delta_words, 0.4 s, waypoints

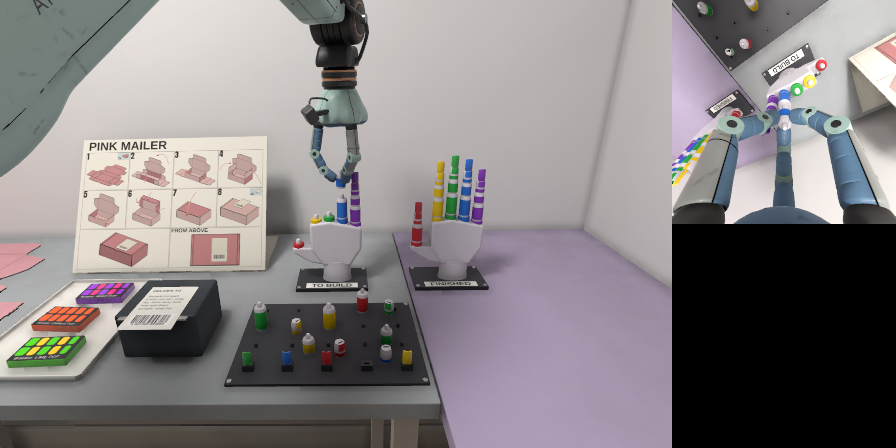R 5 178 715, 0 100 1, -47 0 88, 12, tips 0 -13 146, 13 8 146, -12 7 146. Base. Camera 400, -1 36 93, 100 3 0

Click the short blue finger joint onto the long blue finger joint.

R right 1 down 5 away 1 tipaway 0 close 12t500513493i484490490m517491489 B500500500
